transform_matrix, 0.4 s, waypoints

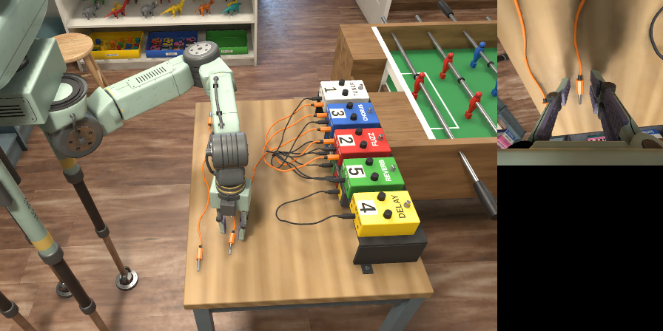R 586 -191 36, -1 -5 -100, 98 -21 0, 32. Base. Camera 583 -745 843, 5 68 -73, 100 -8 0
matrix: 0.206 0.979 -0.010 0.586 0.977 -0.206 -0.048 -0.191 -0.049 0.001 -0.999 0.036; gripper: 0.032
base: 0.000 0.000 0.000

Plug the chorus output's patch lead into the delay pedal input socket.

matrix: 0.203 0.979 -0.009 0.585 0.978 -0.203 -0.050 -0.193 -0.051 0.001 -0.999 0.020; gripper: 0.023
